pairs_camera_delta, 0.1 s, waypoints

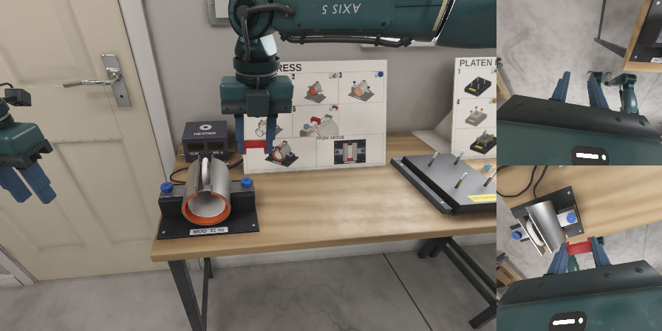R 13 -36 431, 0 81 59, 100 -2 3, 40. L -353 47 383, 0 80 59, 100 4 -6, 34. Base. Head -5 36. Camera 411, 0 -81 -59

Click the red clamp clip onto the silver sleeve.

R: position x=-87 y=+27 z=-17 rotation rx=+0.0 ry=-2.4 rz=-1.3 grip=-9 | L: position x=-1 y=+1 z=+0 rotation rx=+0.1 ry=-0.6 rz=-0.5 | base forward=+0 left=+0 turn_left=+0.0 | head pan=+0.2 tilt=-0.1
